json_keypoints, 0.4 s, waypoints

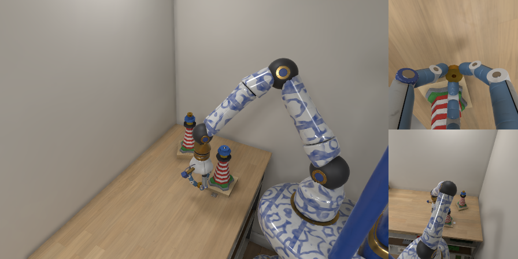R 453 148 78, 1 -1 -100, 84 -55 1, 19, tips 0 -17 145, 16 9 145, -15 9 145. Base. Camera -1 739 843, 53 -64 -56, -76 -65 2
{"arm": {"points": [452.7, 149.0, 197.8, 437.1, 158.9, 77.6, 469.8, 137.6, 78.0], "thumb": [0.0, -16.9, 145.4], "index": [15.8, 8.7, 145.5], "middle": [-15.1, 8.8, 145.4]}, "base": [0.0, 0.0, 0.000]}

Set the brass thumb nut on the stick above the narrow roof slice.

{"arm": {"points": [450.6, 98.9, 325.4, 438.6, 99.3, 205.4, 463.2, 97.2, 205.4], "thumb": [0.0, -5.4, 139.4], "index": [-0.4, -0.2, 136.4], "middle": [1.5, 0.4, 136.3]}}
